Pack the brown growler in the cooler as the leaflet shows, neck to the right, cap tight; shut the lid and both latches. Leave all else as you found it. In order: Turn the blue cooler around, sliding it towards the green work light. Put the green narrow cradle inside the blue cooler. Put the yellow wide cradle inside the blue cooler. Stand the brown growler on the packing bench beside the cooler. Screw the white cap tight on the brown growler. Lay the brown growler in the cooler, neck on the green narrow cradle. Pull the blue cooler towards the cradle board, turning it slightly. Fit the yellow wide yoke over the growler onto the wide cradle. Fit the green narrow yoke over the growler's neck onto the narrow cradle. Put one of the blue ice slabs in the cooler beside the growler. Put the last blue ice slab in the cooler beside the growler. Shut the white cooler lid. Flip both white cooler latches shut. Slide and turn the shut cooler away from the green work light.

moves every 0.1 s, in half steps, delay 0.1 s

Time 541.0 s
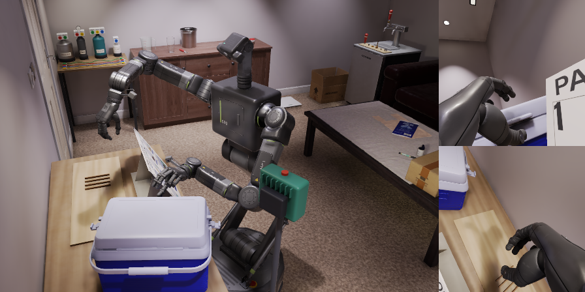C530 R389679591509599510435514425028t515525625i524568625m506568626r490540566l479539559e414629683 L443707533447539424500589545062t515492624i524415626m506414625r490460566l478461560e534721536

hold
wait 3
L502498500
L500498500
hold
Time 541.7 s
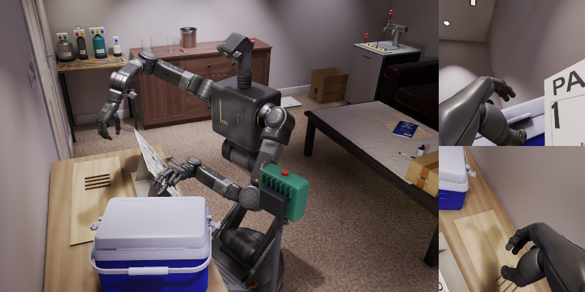C530 R389679591509599510435514425028t515525625i524568625m506568626r490540566l479539559e414629683 L443707533447539424500589545062t515492624i524415626m506414625r490460566l478461560e534722537

hold
hold
R484498525496504499500t500506500i500495500m500494500 L503476503t500495500i500505500m500505500
R464498553492510498500 L504452507e490502508
R443500581488516497500t500506500i500495500m500494500 L502430515t500495500m500505500e484504515
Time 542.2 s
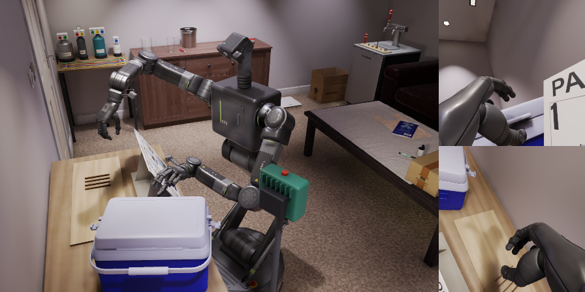C530 R387680594510599509434513426022t515528625i524566625m506565626r490540566l479539559e414632688 L443704533447539424500589545058t515490624i524417626m506417625r490460566l478461560e533722537

R433500595486518499500t500505500i500495500m500494500 L499422520502502499500t500496500i500505500m500505500
R427500601484518498500t500505500i500495500m500494500 L492422525506508493500t500496500i500505500m500505500
R427500601484518498500t500505500i500495500e523546574 L486432530512514486500t500496500i500505500m500505500
R428500599486518497500t500504499i500498500m500498499e525538564 L479442536517520482500t500496500i500505500m500505500
